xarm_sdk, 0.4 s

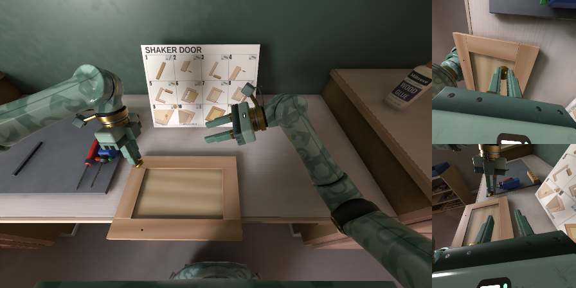R 489 17 922, 0 93 -38, 100 0 0, 46. L 438 242 863, -29 -8 -95, 95 -13 -28, 13. Base. Head 0 53. Camera 181 0 1270, 60 0 -80, 0 -100 0
right.set_servo_cartesian([489.1, 17.3, 922.3, -179.8, -67.8, 89.9])
right.set_gripper_position(352)
left.set_servo_cartesian([438.1, 242.1, 863.0, -163.7, 6.5, 83.9])
left.set_gripper_position(104)
base.move(0.0, 0.0, 0.0)
head.move(0.0, 52.8)

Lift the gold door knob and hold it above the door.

right.set_servo_cartesian([491.2, 20.0, 927.3, -180.1, -72.3, 89.9])
left.set_servo_cartesian([459.0, 171.5, 882.0, -165.0, 37.4, 86.9])
left.set_gripper_position(0)
base.move(0.0, 0.1, 0.0)
head.move(-0.1, 52.8)
